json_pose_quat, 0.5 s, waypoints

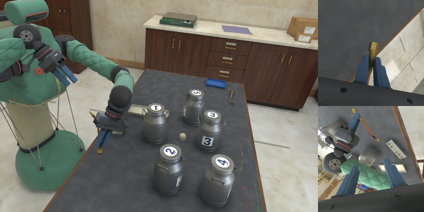R 684 -307 1135, 56 26 -79, -83 12 -55, 50. L 854 -354 928, -17 -46 -87, -53 -70 48, 11. Base. Camera 1339 -890 1563, -35 77 -54, 89 45 7
{"right": {"position": [0.684, -0.307, 1.135], "rotation": [0.308, -0.655, 0.682, -0.105], "gripper": 0.050}, "left": {"position": [0.854, -0.354, 0.928], "rotation": [0.255, 0.922, -0.291, -0.014], "gripper": 0.011}, "base": [0.000, 0.000, 0.000]}

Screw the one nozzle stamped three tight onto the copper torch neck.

{"right": {"position": [0.666, -0.315, 1.187], "rotation": [0.306, -0.655, 0.683, -0.105]}, "left": {"position": [0.890, -0.422, 0.858], "rotation": [0.215, 0.746, -0.597, 0.200], "gripper": 0.000}}
